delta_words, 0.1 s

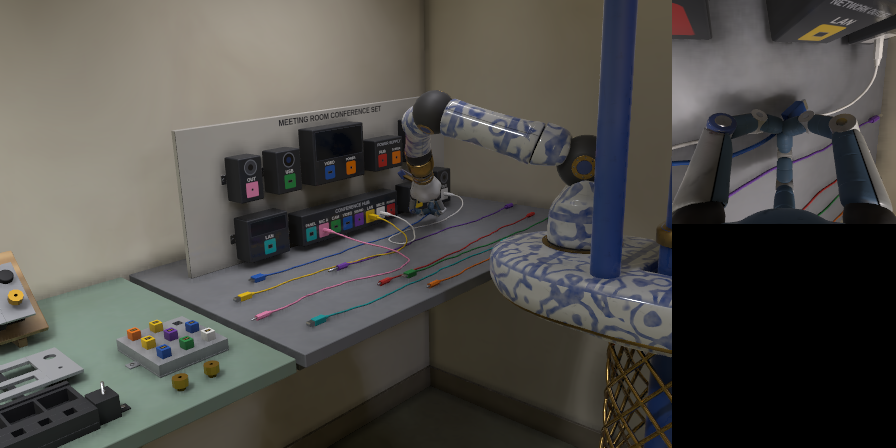R 258 492 1900, 20 82 54, 95 -29 8, 1, tips 0 -9 132, 6 3 130, -8 6 132. Base. Camera 526, -1 26 97, 100 5 0

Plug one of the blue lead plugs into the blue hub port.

R up 5 near 4 tipaway 0 close 1t500507496i494497496m509494493 B500500500
